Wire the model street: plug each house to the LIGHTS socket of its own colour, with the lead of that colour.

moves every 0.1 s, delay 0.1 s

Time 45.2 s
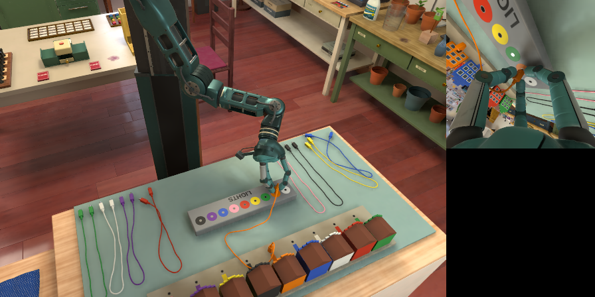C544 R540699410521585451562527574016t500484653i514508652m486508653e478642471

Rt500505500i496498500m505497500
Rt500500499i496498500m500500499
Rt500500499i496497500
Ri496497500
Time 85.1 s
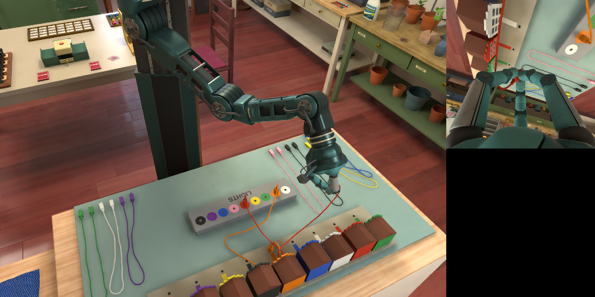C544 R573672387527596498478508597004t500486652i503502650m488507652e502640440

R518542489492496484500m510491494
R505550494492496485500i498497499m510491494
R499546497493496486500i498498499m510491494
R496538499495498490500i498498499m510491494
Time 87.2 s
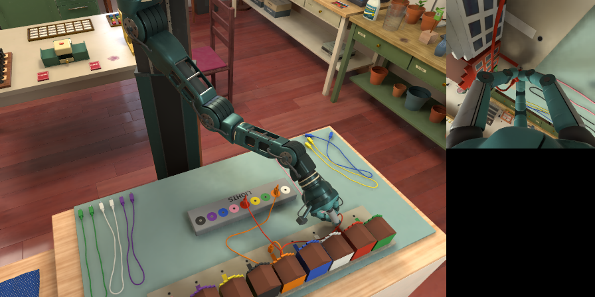C544 R580702382550586493473524593003t500486652i502501650m488507652e494653443

R499503496t500511494i495496497m513489491
R500503498t500513494i494495496m515488490
R501503503t500514492i492494494m516487488
R501503502i493494495m516487489
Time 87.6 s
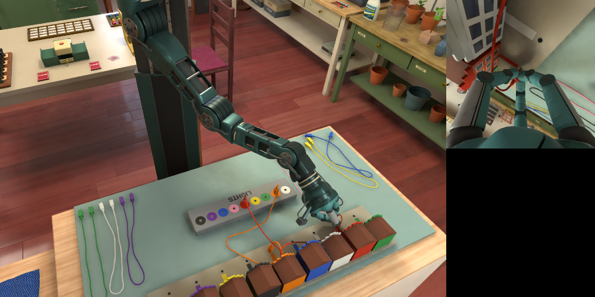C544 R580702382550586493473524593002t500487651i502501650m488507652e494652442

R501504499i493495495m516487489
R501505498i493495495m516487489
R501506500i493495495m516487489
Ri493495495m516487489
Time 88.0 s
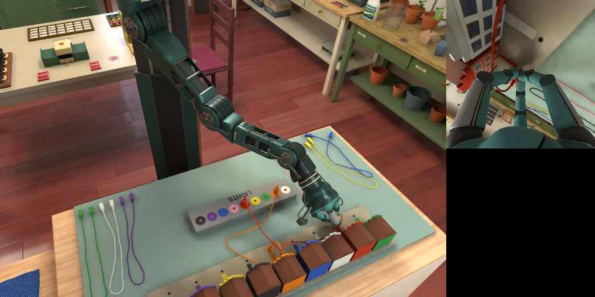C544 R580703382550586493473524593002t500487651i502501649m489507652e494652442

Ri493495495m516487489
Ri494495496m516487489
Ri494495496m516487489
Rt500515492i492494494m518486487
R500507500500500500500t500516491i490493493m519485486
R500509500500500499500i490493493m520485486
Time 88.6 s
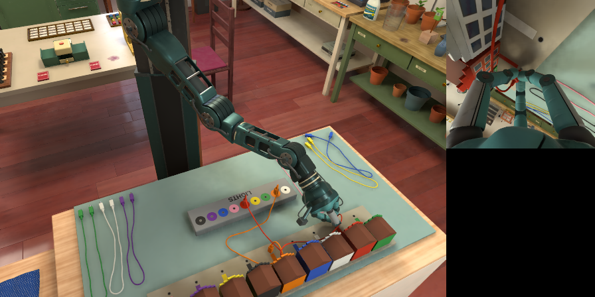C544 R580703382551586492473524593002t500487651i502501649m489507651e494652442

R500511501500500498500i490493493m520485486
R500512501500500498500i490493493m520485486
R501512499503500500500i490493493m520484485
R502511498506500503500i491493493m520484485
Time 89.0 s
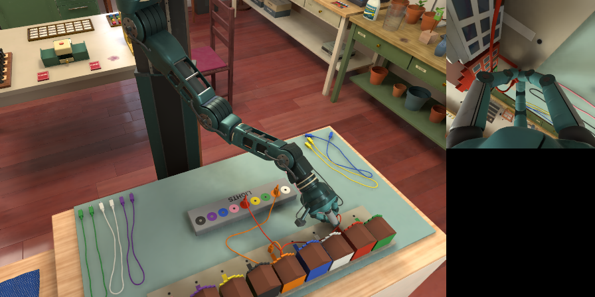C544 R580703382554584492474526593002t500487651i501501649m489507651e493654443

R503510499504500506500i491494494m519484486
R504510501499500507500i491494494m519484486
R503511503495500505500i491494494m519484486
R501512504494500501500t500515492i485492488m520488487
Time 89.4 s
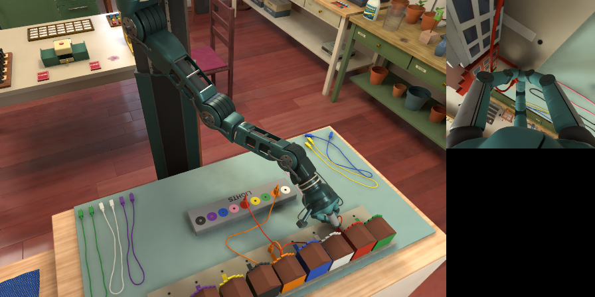C544 R580703382550587494473522594002t500487651i502501649m489506651e496649441

R501512502498500499500
R501512500503500499500
R501511499504500500500
R501511500503500501500
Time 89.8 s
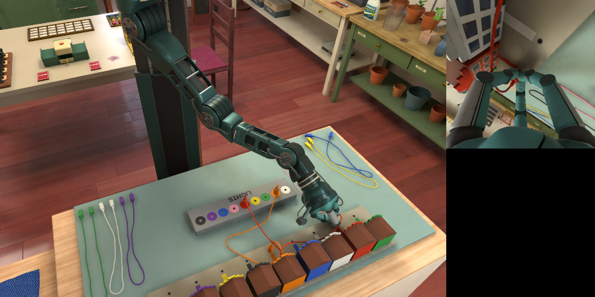C544 R580704382551585490474526593002t500487651i501501649m489507651e494652443

hold
hold
R501504501
R501499501
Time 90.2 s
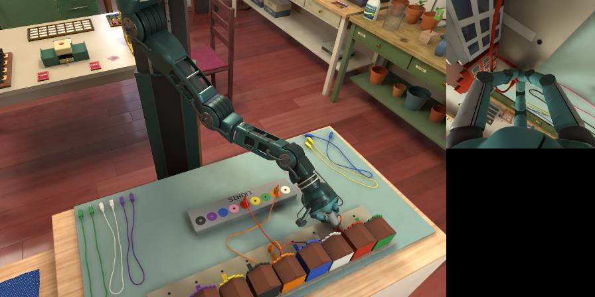C544 R580704382551585492474525593002t500487651i501501649m489507651e494652442

R502498500
hold
hold
Rt500515492i486492489
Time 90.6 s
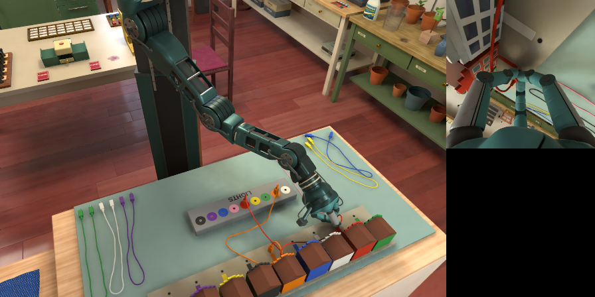C544 R580703382550586493473523594002t500487651i501501649m489507651e494652443

R500500500t500510495i493496494m514492491
Rt500500499i506503501m503498498
Rt500494501i515509504m495503501
R500499500t500493501i517510504m494504501
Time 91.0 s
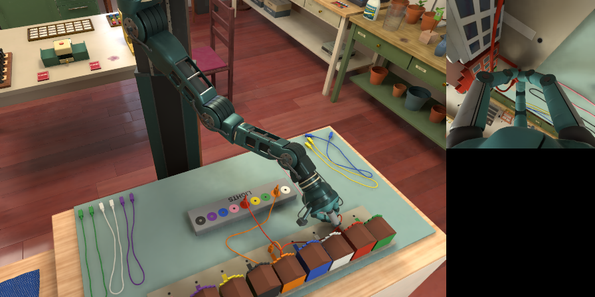C544 R580703382550586493473523593003t500486651i502501648m488507652e494652443

Rt500494501m493504501
R500498500t500497501i505503501m496502501
Rm499501500
Rt500501500
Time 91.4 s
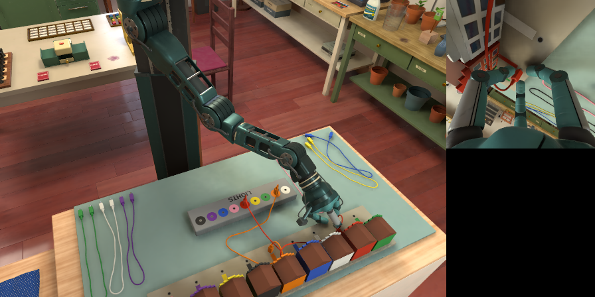C544 R580703382550586493473523594025t500479652i518510652m482511653e494652443

hold
hold
R502500500497501499500
R503500500495501497500
R503500501
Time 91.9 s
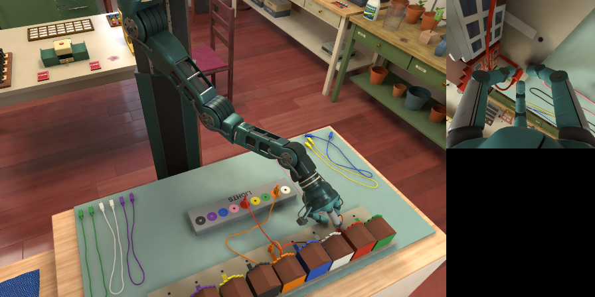C544 R580702382551586491474525593024t500480652i518510652m482510652e494652443

R501500501498500499500
hold
hold
hold
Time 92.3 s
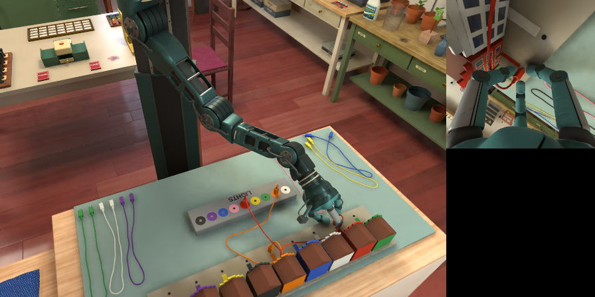C544 R581703382553584488475529592024t500480652i518510652m482510652e493654444

Rt500505500i496498500m504498500
hold
Rt500505500i496498500m504497500
Rt500501500i496497500m505497500
Ri496497500
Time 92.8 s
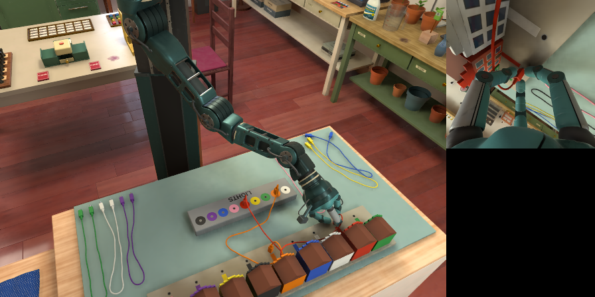C544 R581702382553584488475529592016t500484653i514508652m485509653e493654444

Rt500499500i496497500m502499500
Ri495497500m500500499
Ri495497500
Ri495497500
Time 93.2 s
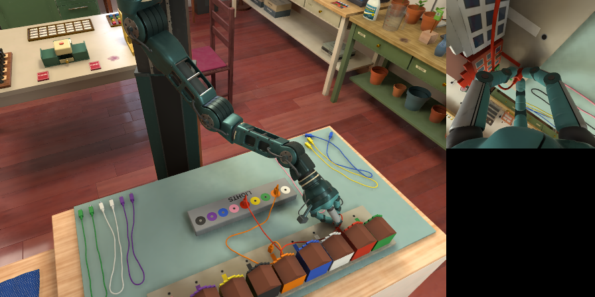C544 R581702382553584488475529592012t500483653i510506653m487507653e493654444

Rt500504499i497498498m504498499
Rt500507498i494497496m508495497
Rt500507497i494497495m508495496
Rt500507496i493496495m509495495
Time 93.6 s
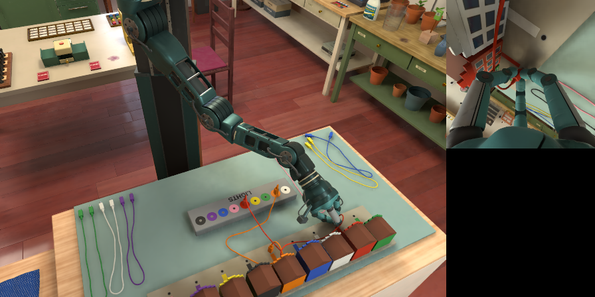C544 R581703382552584488475529592007t500485653i506504652m488507652e493654444

Rt500508496i493496495m510494495
hold
Rt500507497
hold
R500501499501500501500t500510495i490494493m513493492
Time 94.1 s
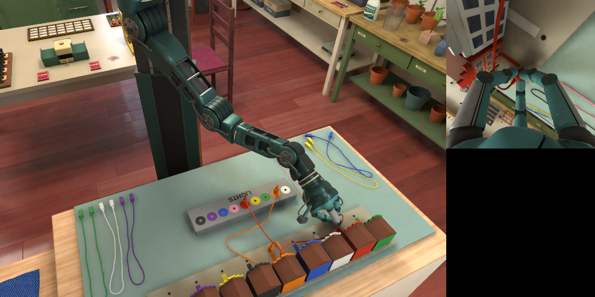C544 R581703382552584488475529592006t500485652i505503651m489506652e493654444

R500503499502500504500t500512494i488493492m515492491
R500505500503500506500m515491491
R501507500503500507500t500513493i487492491m516491490
R500508500503500507500t500514493i486492490m517490489
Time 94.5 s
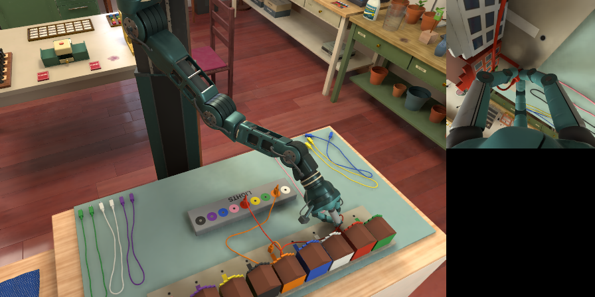C544 R581703382548587490473525593005t500486652i505503650m489506652e496651443

R499510501i485491489m518490488
R499511501t500515492i484491489m519489488
Rt500516492i483490488m520489487
Rt500517491i483490487m521488486
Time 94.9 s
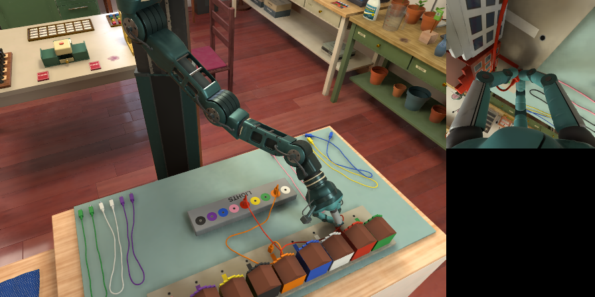C544 R581703382544589491473523593004t500486652i504502650m490506651e498646441

Ri482490486
Rt500518490i481489485m522487484
R499511501501500501500
R499511501501500499500
R499511500501500498500
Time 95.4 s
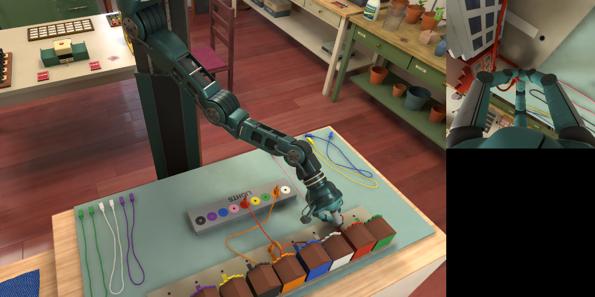C544 R581703382545589491473523593003t500486652i504502650m490506651e498647441

R500511499504500501500
R501510499506500504500
R502510500502500506500
R502510502497500506500
